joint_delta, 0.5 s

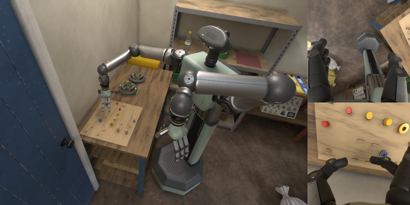R joints 82 60 -98 75 -73 2 40, 544 -475 116, 1 4 -100, 43 90 4, 43, tips 0 -31 129, 23 101 131, 0 30 131, -23 103 129. L joints 155 32 -138 101 -78 49 -129, 494 265 508, 0 0 -100, 0 -100 0, 126, tips 0 76 145, 23 -74 147, 0 -74 147, -23 -74 147. Torso joints 843. Base. Camera 809 546 1135, -42 -58 -70, -85 52 8

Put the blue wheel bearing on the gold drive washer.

R439269481206563543519501t500500500i500502498m500499500r500500501 L502501501503499500501500 B500500500
